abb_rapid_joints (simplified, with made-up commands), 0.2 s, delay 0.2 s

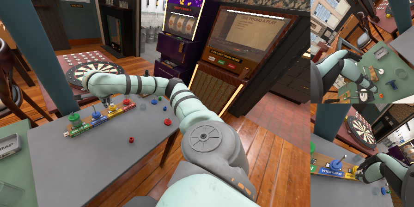R joints 61 62 -44 115 93 -132 139, 521 -272 120, -1 0 -100, 78 -62 0, 8, tips 13 29 104, 18 50 105, 3 49 105. L joints 97 75 -61 113 109 -101 93, 516 205 284, 0 0 -100, -100 0 0, 81, tips 13 10 103, 18 -89 104, 3 -90 105. Torso joints 233. Base. Head -52 37. Camera 118 -69 515, 40 -63 -67, -78 -61 11
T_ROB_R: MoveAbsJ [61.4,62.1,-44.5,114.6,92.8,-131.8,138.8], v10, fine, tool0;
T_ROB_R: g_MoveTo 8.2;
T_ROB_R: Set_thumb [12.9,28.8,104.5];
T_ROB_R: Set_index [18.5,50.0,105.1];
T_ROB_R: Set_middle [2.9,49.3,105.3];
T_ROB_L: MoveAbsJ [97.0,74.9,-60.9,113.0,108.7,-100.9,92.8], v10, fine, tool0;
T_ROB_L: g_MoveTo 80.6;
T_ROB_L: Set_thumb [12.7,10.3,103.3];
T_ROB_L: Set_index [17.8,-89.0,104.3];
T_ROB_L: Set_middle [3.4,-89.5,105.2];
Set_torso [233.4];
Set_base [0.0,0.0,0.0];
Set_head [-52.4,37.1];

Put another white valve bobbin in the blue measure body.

T_ROB_R: MoveAbsJ [67.1,53.7,-43.4,105.3,90.3,-131.9,130.4], v200, fine, tool0;
T_ROB_R: g_MoveTo 0.0;
T_ROB_R: Set_thumb [13.1,39.2,101.4];
T_ROB_R: Set_index [17.8,43.7,103.1];
T_ROB_R: Set_middle [3.6,45.9,104.2];
T_ROB_L: MoveAbsJ [96.9,74.9,-60.9,113.1,108.6,-100.8,92.9], v10, fine, tool0;
